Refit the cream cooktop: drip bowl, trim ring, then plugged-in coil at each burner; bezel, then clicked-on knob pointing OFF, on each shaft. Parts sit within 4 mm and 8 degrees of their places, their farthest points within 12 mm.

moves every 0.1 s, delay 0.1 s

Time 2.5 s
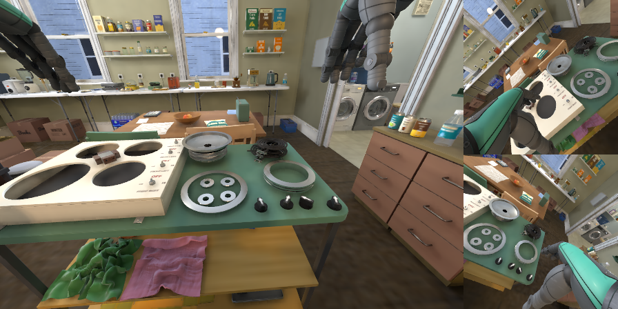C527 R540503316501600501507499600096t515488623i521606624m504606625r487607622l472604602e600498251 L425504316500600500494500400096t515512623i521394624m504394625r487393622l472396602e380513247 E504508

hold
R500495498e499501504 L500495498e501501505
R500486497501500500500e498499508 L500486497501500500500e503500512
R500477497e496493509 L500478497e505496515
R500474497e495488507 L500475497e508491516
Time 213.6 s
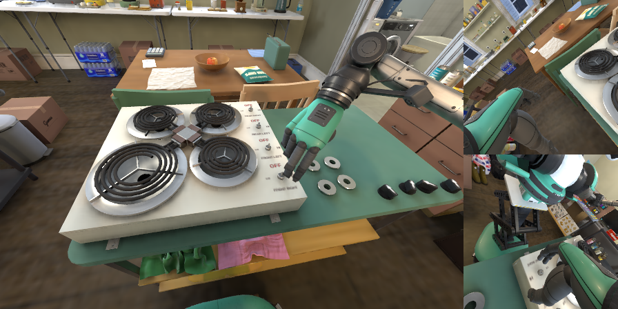C546 R541570311500600502431501428059t515510624i524584625m506584625r490540566l479539560e613540275 L387543313501600500518500402096t515512623i521394624m504394625r487393622l472396602e372532216 E490533

B500451500
B500451500
B500458500
B500471501
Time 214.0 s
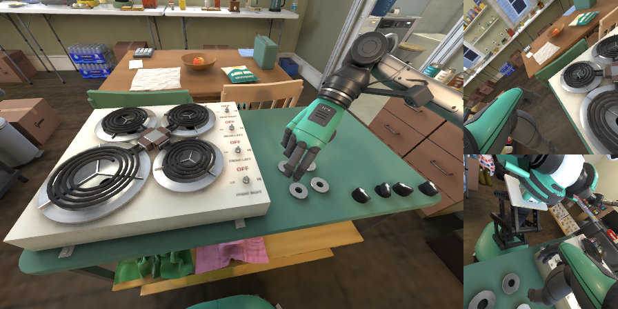C546 R541571311499600501431501428059t515510624i524584625m506584625r490540566l479539560e609540275 L387542313500600499518500402096t515512623i521394624m504394625r487393622l472396602e369532216 E490533

B500487501
hold
hold
hold
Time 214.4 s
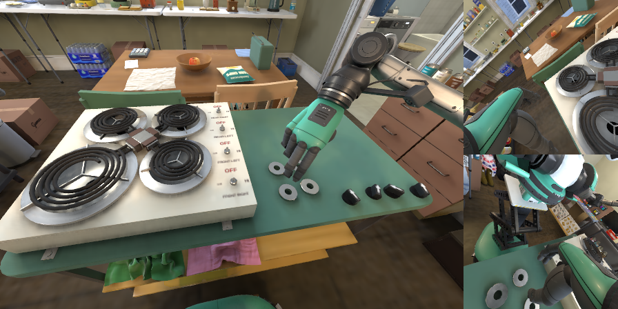C546 R541571311500600501431501428059t515510624i524584625m506584625r490540566l479539560e613540275 L387542313500600499518500402096t515512623i521394624m504394625r487393622l472396602e372532216 E490533

hold
hold
hold
hold
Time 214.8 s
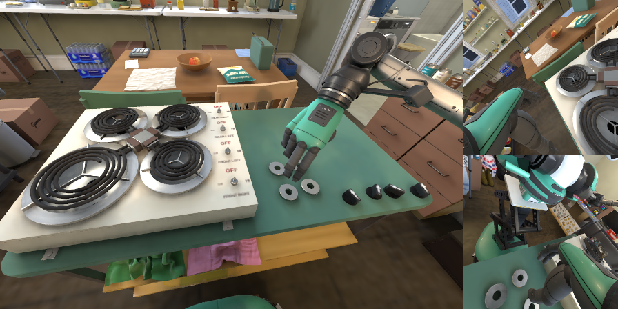C546 R541571311500600501431501428059t515510625i524584625m506584625r490540566l479539560e612540275 L387542313500600499518500402096t515512623i521394624m504394625r487393622l472396602e372532216 E490533

hold
hold
R501508499
R500517498
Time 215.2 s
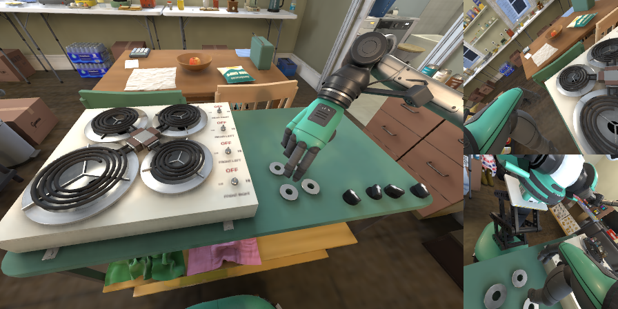C546 R541571311500600502431501428059t515510624i524584625m506584625r490540566l479539560e613540275 L387542313500600499518500402096t515512623i521394624m504394625r487393622l472396602e372532216 E490533

R500527498
R501532498
R501533497500501501500
R500530497
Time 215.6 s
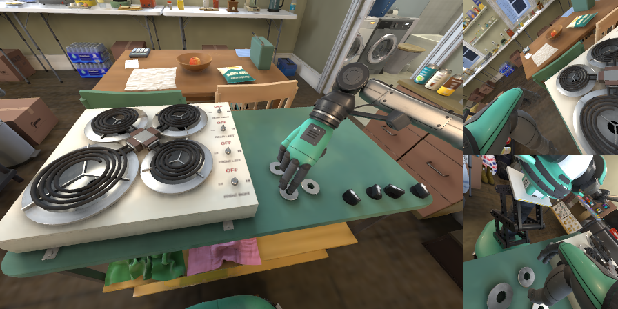C546 R541583311500600501431501428059t515510624i524584625m506584625r490540566l479539560e614543274 L387542313500600499518499402096t515512623i521394624m504394625r487393622l472396602e372532216 E490533

R500524498
R500517499
R500512500
R500510500
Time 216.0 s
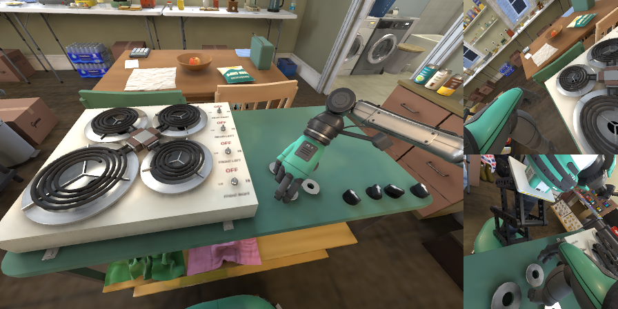C546 R541593310499600501431500428059t515510625i524584625m506584625r490540566l479539560e614545272 L387542313500600499518500402096t515512623i521394624m504394625r487393622l472396602e372532216 E490533

hold
R500501500
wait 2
Rt500505500i500495500m500495500
hold
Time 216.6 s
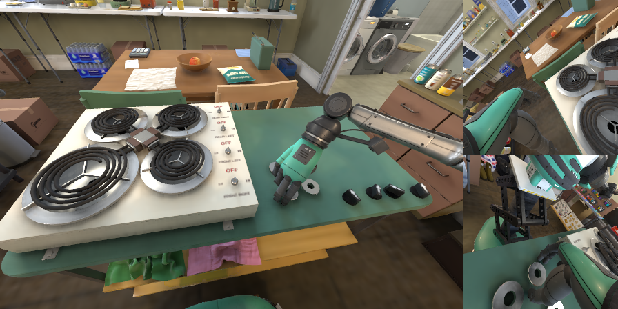C546 R541595310499600502431501428059t515510625i524584625m507584625r490540566l479539560e614546272 L387542313500600500518500402096t515512623i521394624m504394625r487393622l472396602e372532216 E490533

Ri500495500m500495500
Rt500504500i500495500m500495500
Rt500504500i500495500m500495500
Rt500504500i500495500m500495500
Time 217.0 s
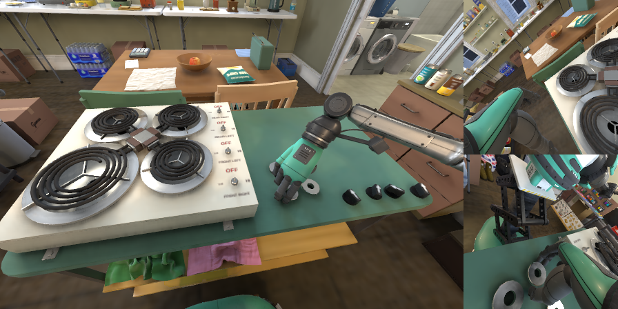C546 R541595310499600502431501428049t515513625i524577625m506577625r490540566l479539560e614546272 L387542313500600499518500402096t515512623i521394624m504394625r487393622l472396602e372532216 E490533

Rt500505500i500495500m500495500
Rt500505500i500495500m500495500
Rt500501500i500499500m500499500
Rt500507499i500498499m500498499r500500499l500500499
Rt501513498i499496499m500496498r500500497l500500498
Rt501517498i499494499m500494498l500500497
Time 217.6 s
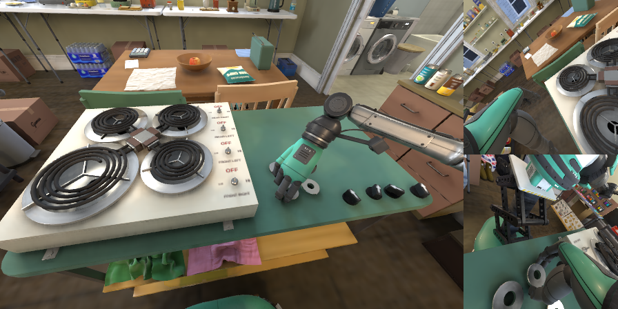C546 R541595310499600502431501428044t515514625i524573625m506573626r490540566l479539559e614546272 L387542313500600500518500402096t515512623i521394624m504394625r487393622l472396602e372532216 E490533

R500497500t501515498i499493499r500500497
R500489500t501516498i499492499m500492498r500500497l501501497
R497479504500502500500i499491499r500500497
R491472512500505500500r500500497l501501498e494494510
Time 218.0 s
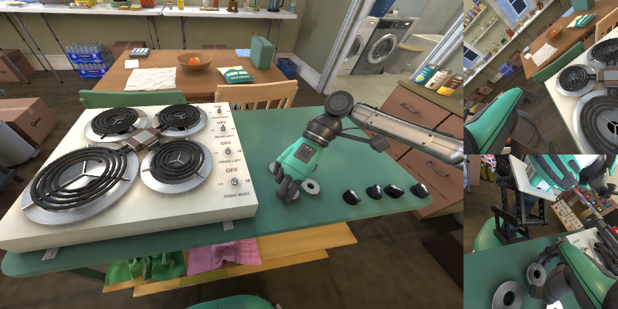C546 R541593310499600501431500428042t515516624i524573625m507573625r490540563l479539556e614545272 L387542313500600499518499402096t515512623i521394624m504394625r487393622l472396602e372532216 E490533

R484470522499510500500t501513498i499493499m499494499r500500497l500500498e488494518
R477472532499515500500t500511499i499494499l500500498
R472477539500518500500r500501497l500500498
R470480542501519500500t500512498l500501498
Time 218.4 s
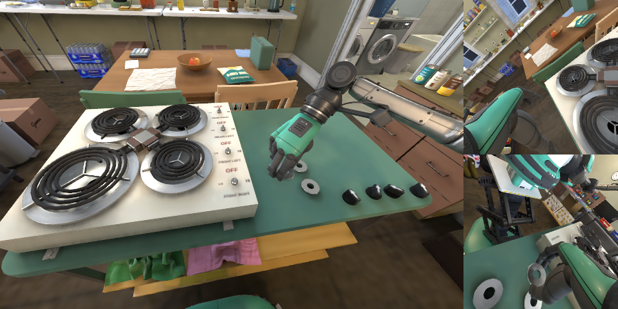C546 R535581319499600500421500439042t515516625i523573626m506572625r490540559l479540553e609544279 L387542313500600499518500402096t515512623i521394624m504394625r487393622l472396602e372532216 E490533

R470483542501519501500t501514498i500493498
R470486541500519501500t501515497m500493498r499501499
R470488541500519500500t501516498l500501499
R469489542501519500500i499492499r500501499e471492520
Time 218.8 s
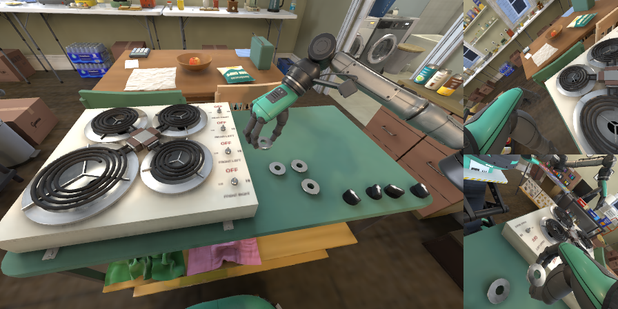C546 R521573337499600500407499464042t515516625i524572625m506572625r490541557l479541552e598544290 L387542313500600500518500402096t515512623i521394624m504394625r487393622l472396602e372532216 E490533

R470491542501519500500r500501499e471490519
R470492542501520500500r500502499e469491517
R470494542501520500500e466492516
R470493543501519500500e463490514
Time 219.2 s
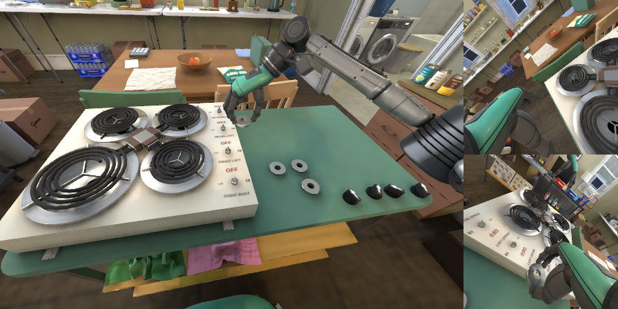C546 R508569355499600500400499492041t515516625i524572626m506572625r490542556l478542551e584540299 L387542313500600499518499402096t515512623i521394624m504394625r487393622l472396602e372532216 E490533

R471496541501518500500e461491512
R472498538501518501500e462491509
R478501531501515500500e468492505
R485504522502510500500
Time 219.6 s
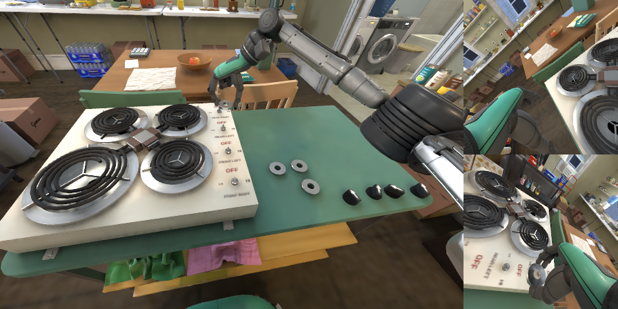C546 R496567373499600500402499519041t515516625i524572626m506572625r490543556l478542551e567536304 L387542313500600500518500402096t515512623i521394624m504394625r487393622l472396602e372532216 E490533

R492504513502506500500
hold
R500501501t500513498i499493499m500494498
Rt500511499i499494499m501495499
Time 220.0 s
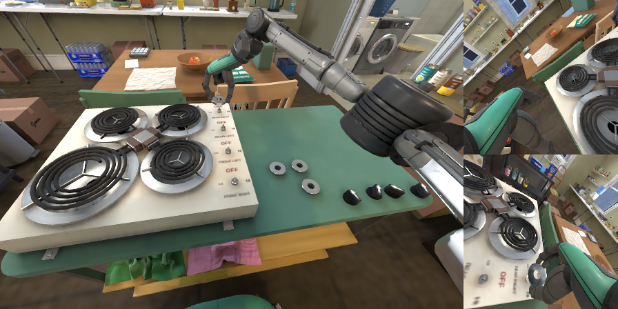C546 R491568379499600501404499529041t515516625i524572626m506572625r490543556l478542551e559534305 L387542313500600499518499402096t515512623i521394624m504394625r487393622l472396602e372532216 E490533

hold
Rt500511498
R500501500
R500507500499500499500
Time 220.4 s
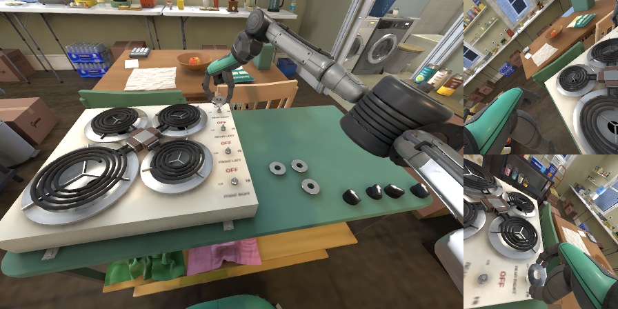C546 R491568379499600502404499529042t515515625i524573626m507572626r490543556l478542551e559534305 L387542313500600499518500402096t515512623i521394624m504394625r487393622l472396602e372532216 E490533

R500514500499500497500
R500518500
R500517500
R500513500
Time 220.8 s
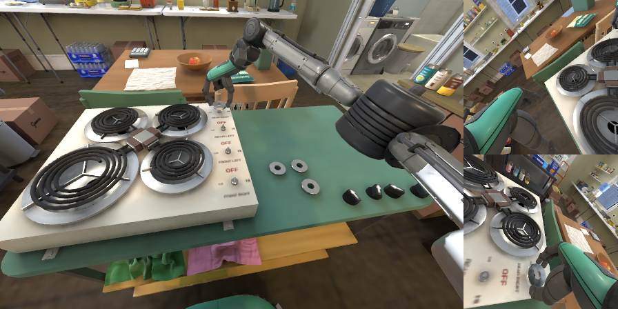C546 R491574379502600501404502529042t514515624i524573626m507572626r490543556l478542551e558536305 L387542313500600499518500402096t515512623i521394624m504394625r487393622l472396602e372532216 E490533

R500509500
R500504500
hold
hold
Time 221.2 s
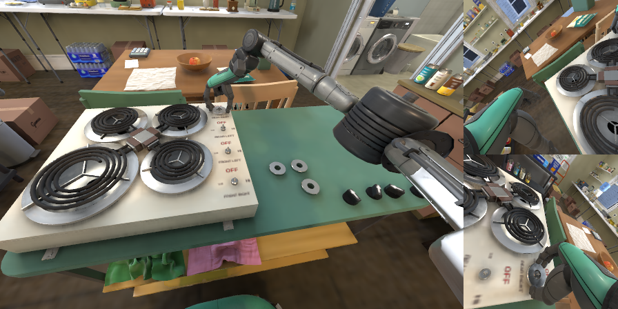C546 R491578380502600501404501529042t514515624i524573626m507572626r490543556l478542551e558538305 L387542313500600499518500402096t515512623i521394624m504394625r487393622l472396602e372532216 E490533

Rt501506499i500497499m500497499
Rt501500500i500499500m500499500
Rt500499500i500501500m500501500
Rt500499500i500502500m500502500
Rt499499500i500503500m500503500
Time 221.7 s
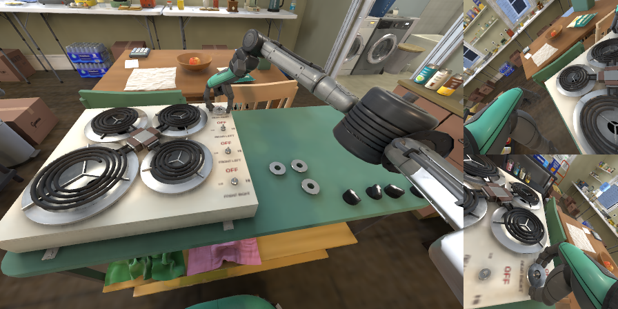C546 R491578380502600501404501529044t515514624i524573626m507572626r490543556l478542551e558538305 L387542313500600499518500402096t515512623i521394624m504394625r487393622l472396602e372532216 E490533

Rt500498500i500503500m500504500
Rt500493500i500510500m500512500r500498504l500499503
Rt500495500m500513499r500499503
Rt500498500m499512499r500498507l501498506
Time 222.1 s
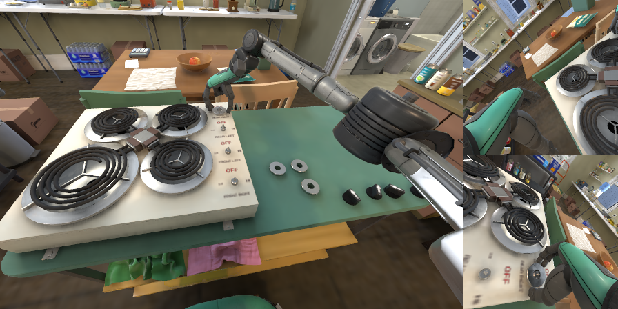C546 R491578380502600501404501529052t515511624i524578626m507578626r490543556l478542551e558538305 L387542313500600499518500402096t515512623i521394624m504394625r487393622l472396602e372532216 E490533

Ri500502500m499504500r500500504l500499504
R500496499m500498500r500500504l500500503
R500490499m500496500r500500502l500500502
R504485496r500500502
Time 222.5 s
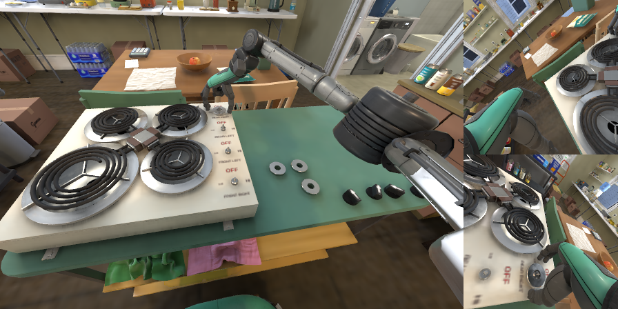C546 R491578379502600501404501529062t515509624i524584626m506587625r490542563l478540557e558538305 L387542313500600499518499402096t515512623i521394624m504394625r487393622l472396602e372532216 E490533

R511483489
R520485480r500499501l501500501
R529490470r500499501e551501489
R534496464
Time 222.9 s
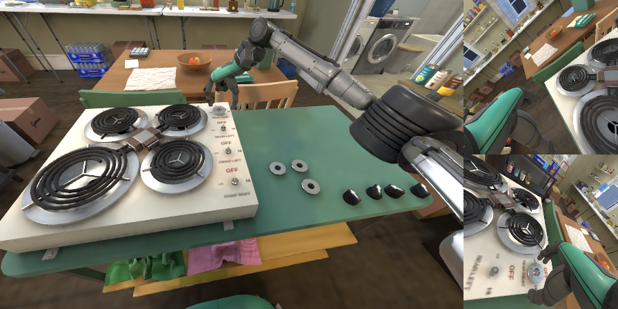C546 R496571375502600501404501529060t515509624i524584626m506585625r490541565l478540558e567537304 L387542313500600499518499402096t515512623i521394624m504394625r487393622l472396602e372532216 E490533

R535501462r500499501l500499501
R535505462
R535507462
R535509462
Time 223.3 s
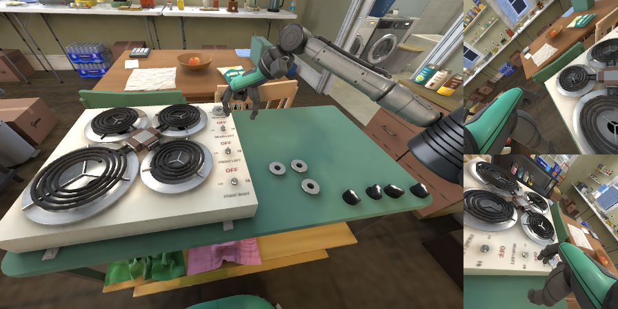C546 R510571359501600502404501529060t515509624i524584626m506585625r490540566l479539559e590540295 L387542313500600499518500402096t515512623i521394624m504394625r487393622l472396602e372532216 E490533

R535511463e541499466
R535514463500500500500
R534516464
R530518467
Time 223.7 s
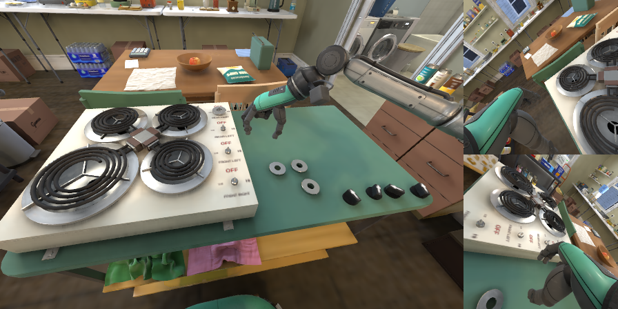C546 R526576343501600502404501530060t515509624i524584626m506585625r490540566l479539560e609540281 L387542313500600499518499402096t515512623i521394624m504394625r487393622l472396602e372532216 E490533

R525520473
R518519480
R511517489
R505512495
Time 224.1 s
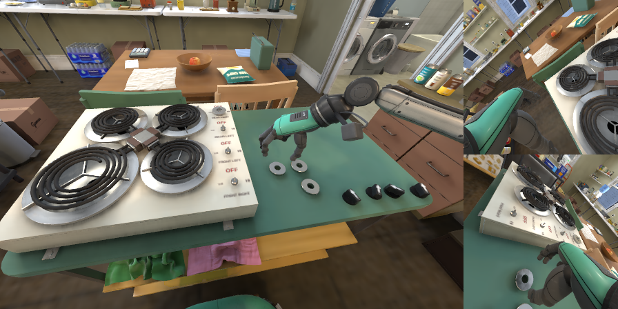C546 R537584331501600502404501529060t515509624i524584626m506585625r490540566l479539560e619539267 L387542313500600500518500402096t515512623i521394624m504394625r487393622l472396602e372532216 E490533

hold
hold
hold
R500506500500499501500
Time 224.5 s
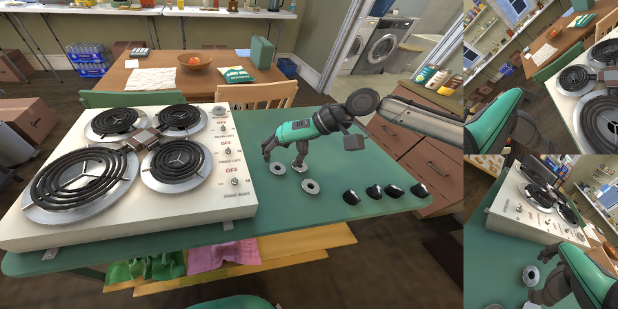C546 R538587330501600502404501529060t515509624i524584626m506585625r490540566l479539560e619539265 L387542313500600499518499402096t515512623i521394624m504394625r487393622l472396602e372532216 E490533

R499512500
R499513500
R500511500
R500510500
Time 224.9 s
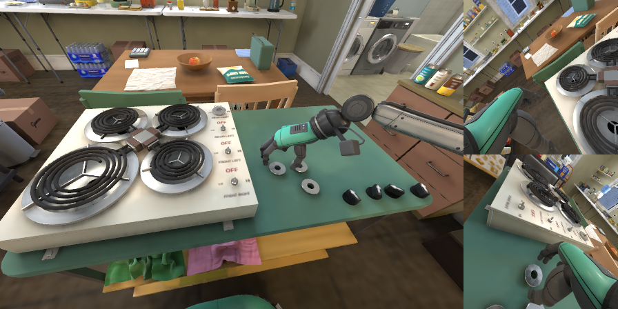C546 R538591330500600502404500528060t515509624i524584626m506585625r490540566l479539560e619540265 L387542313500600499518500402096t515512623i521394624m504394625r487393622l472396602e372532216 E490533

R500508500
R500504500
hold
hold
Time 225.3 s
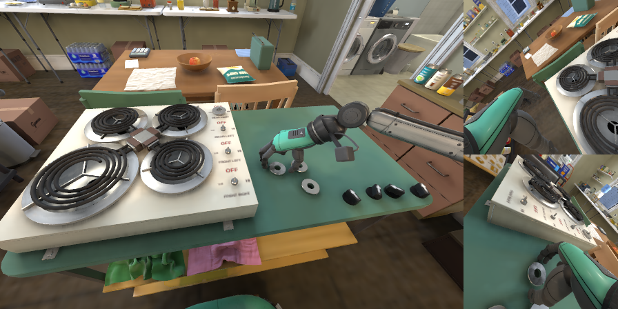C546 R538595330501600502404500528060t515509624i524584626m506585625r490540566l479539560e619541265 L387542313500600499518500402096t515512623i521394624m504394625r487393622l472396602e372532216 E490533

Rt500503500i500498499m500497500
Rt500505500i500496499m500495500
R500500500i500495500
Rt500505500i500495500m500495500
Rt500504500i500495500m500495500
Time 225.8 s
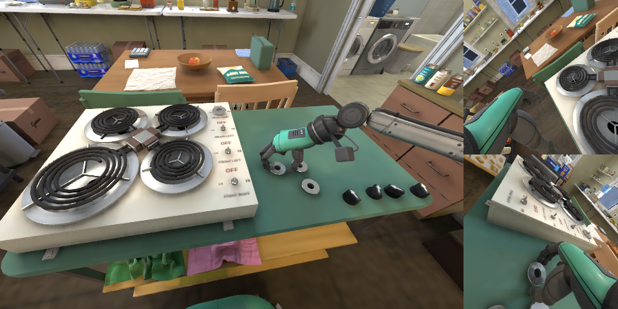C546 R538595330501600502404500528052t515513624i524580625m506580625r490540566l479539560e619541265 L387542313500600499518500402096t515512623i521394624m504394625r487393622l472396602e372532216 E490533

Rt500504500i500495500
Rt500504500i500496500m500496500
Rt500504500i500496500m500496500
Rt500499500i500501500m500496500
Rt501503500i500499500m500499500
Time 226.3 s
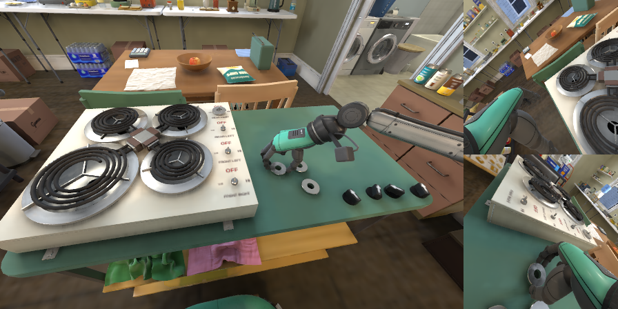C546 R538595330501600502404500528044t515516625i524575625m506574625r490540566l479539560e619541265 L387542313500600499518500402096t515512623i521394624m504394625r487393622l472396602e372532216 E490533

Rt501509499i499497500m500498499r500501498l500501498
Rt501516497i499493499m500496498r500500497l501500497
R500499500m500494498l501501497
R500492500t501515498i499492499m500493499r500500497l501501497
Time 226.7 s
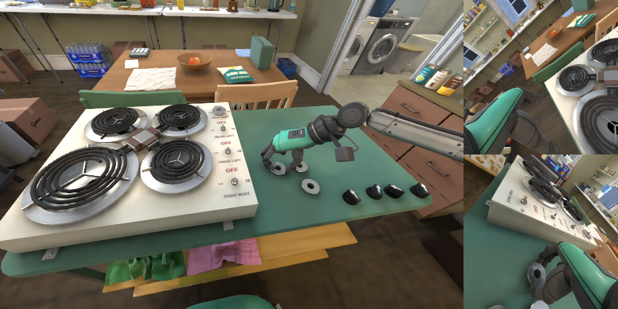C546 R538595330501600502404500528042t515518624i524575625m506575625r490540564l479539557e619541265 L387542313500600499518500402096t515512623i521394624m504394625r487393622l472396602e372532216 E490533

R499484500i499491499r500500497
R495474503500499500500l500500498
R488467507500497500500m500493498r500500497l500500498
R477466514500494500500e483499528
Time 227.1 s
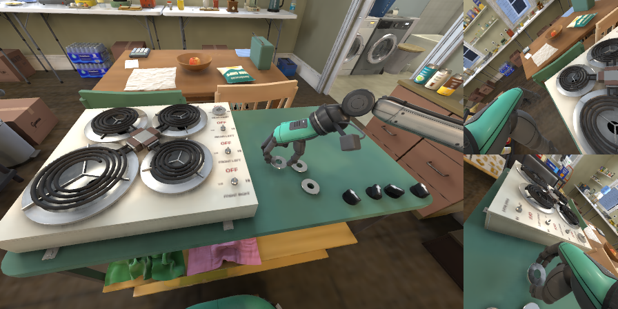C546 R536586331500600502404500527042t515518624i524574626m506574625r490540561l479540555e619540266 L387542313500600500518500402096t515512623i521394624m504394625r487393622l472396602e372532216 E490533

R466468520500491500500r500501497l500501498
R460473524500490499500
R457478525500489499500
R456482526500489500500t501515497i499493498r499501498l500501498
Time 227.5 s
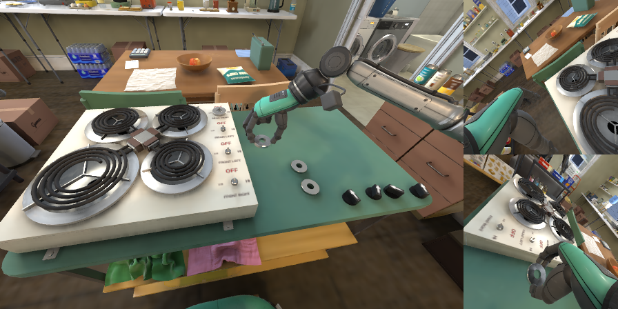C546 R521574340501600501401501514041t515517625i524574626m506574625r490541558l479541552e608541281 L387542313500600499518500402096t515512623i521394624m504394625r487393622l472396602e372532216 E490533

R456485526500489500500
R459489524501490500500e453493530
R464493521501491500500r500502499e457492523
R473497516501493500500e467495515
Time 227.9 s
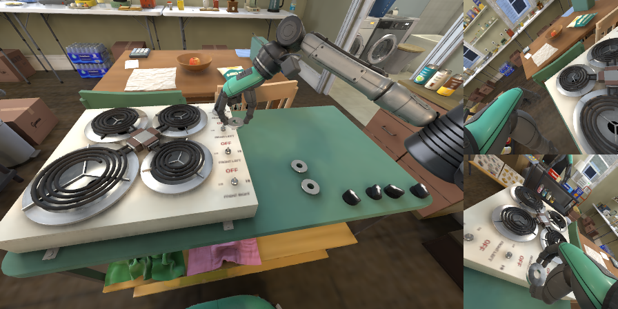C546 R503568351501600501400501498041t515517624i524574625m506574625r490542556l478542551e587539297 L387542313500600499518499402096t515512623i521394624m504394625r487393622l472396602e372532216 E490533

R483501510501496500500
R492501505501498501500
hold
hold
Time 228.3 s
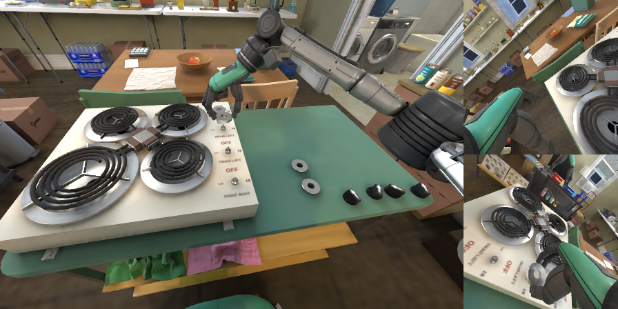C546 R496568355501600501400501492041t515517624i524574625m506574625r490543556l478542551e576538302 L387542313500600499518499402096t515512623i521394624m504394625r487393622l472396602e372532216 E490533

hold
R499508500501500499500
R498516501502500499500
R499519500
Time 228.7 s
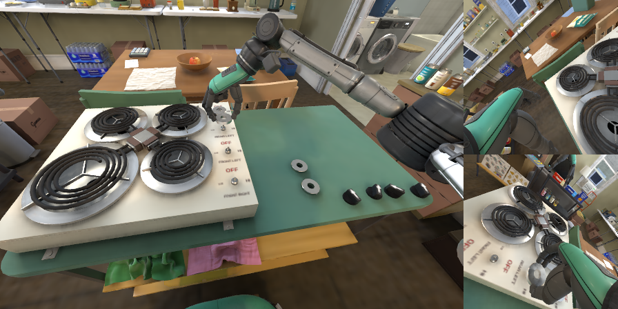C546 R496570355502600503400502492041t515517624i524574625m506574625r490543556l478542551e576538302 L387542313500600500518500402096t515512623i521394624m504394625r487393622l472396602e372532216 E490533

R500517500
R500514500
R500510500
R500505499
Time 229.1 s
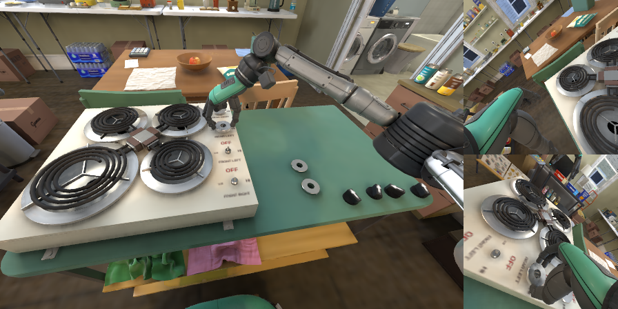C546 R495577355502600503400502492041t515517624i524574625m506574625r490543556l478542551e577542301 L387542313500600499518499402096t515512623i521394624m504394625r487393622l472396602e372532216 E490533

hold
hold
Rt500511499i499495500m500495499
Rt500504500i500498500m500498500
Rt500499500i500501500m500501500
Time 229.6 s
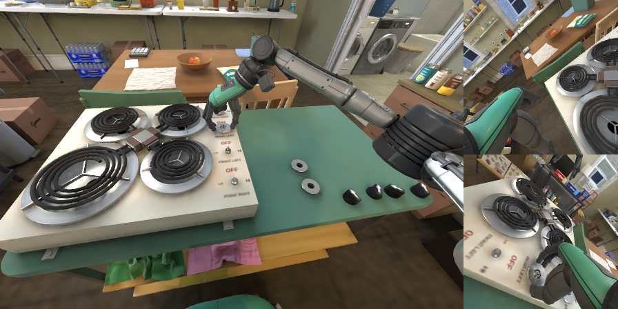C546 R495578355502600503400502492042t515517624i524574625m506574625r490543556l478542551e577542301 L387542313500600499518500402096t515512623i521394624m504394625r487393622l472396602e372532216 E490533

Rt500499500m500501500
Rt500499500i500502500m500502500
Rt500498500i500503500m500502500
Rt500495500i500506500m500507500r500499501l500499501
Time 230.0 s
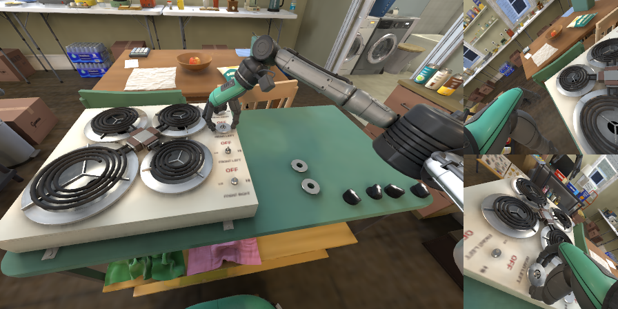C546 R495578355502600503400502492045t515515625i524576625m506575625r490543556l478542551e577542301 L387542313500600499518500402096t515512623i521394624m504394625r487393622l472396602e372532216 E490533

Rt500494500i500507500m500508500r500499502
Rr500498506l501498505
Rr500499504l501499504
R500499500t501500500r500497504l501498504
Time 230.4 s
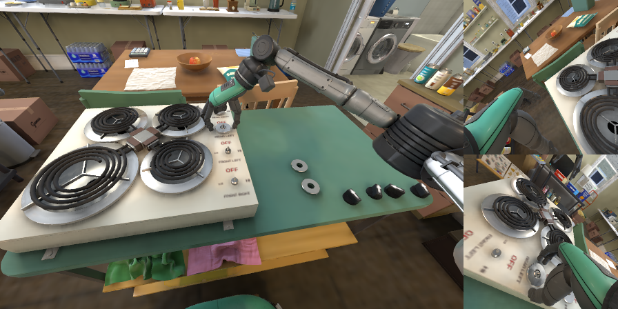C546 R495578355502600503400502492058t514510625i524583625m506583625r490542558l478540552e577542301 L387542313500600499518500402096t515512623i521394624m504394625r487393622l472396602e372532216 E490533

R500493500r500499505l500499505
R502486499
R510483493500499500500
R520484487500497500500r500500502
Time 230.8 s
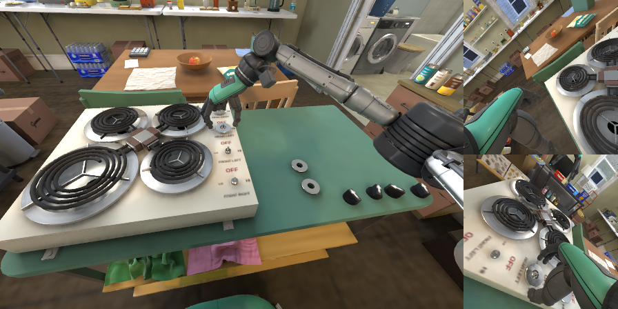C546 R496575355502600504400502492059t515510625i524584625m506584625r490540564l478539559e577541301 L387542313500600499518499402096t515512623i521394624m504394625r487393622l472396602e372532216 E490533

R532491480500495500500r500500501e530497487
R540499474499493500500e538499481
R544504472499493500500
R544508471499493500500
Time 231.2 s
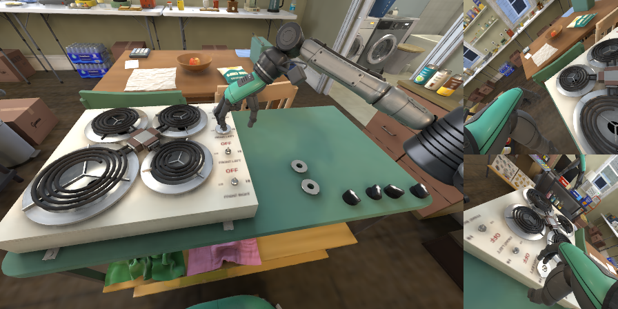C546 R508571347501600504401502485059t515510625i524584625m506584625r490540566l478539560e589541296 L387542313500600500518500402096t515512623i521394624m504394625r487393622l472396602e372532216 E490533

R544509471499492500500
R544511471499492500500
R544513472499493500500
R544514471498493500500
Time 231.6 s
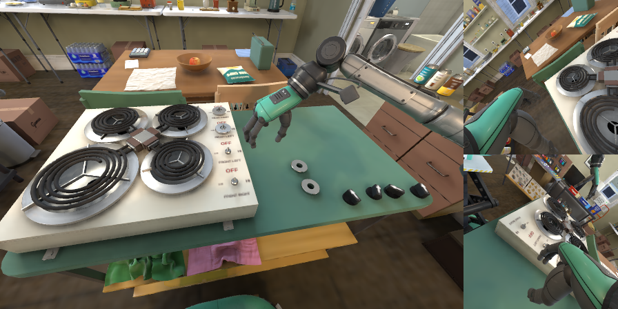C546 R527575334501600504403501474059t515510625i524584625m506584625r490540566l478539560e606542283 L387542313500600499518499402096t515512623i521394624m504394625r487393622l472396602e372532216 E490533

R543515472498492500500
R542516473499493499500
R538515475499494499500
R533513478499494500500
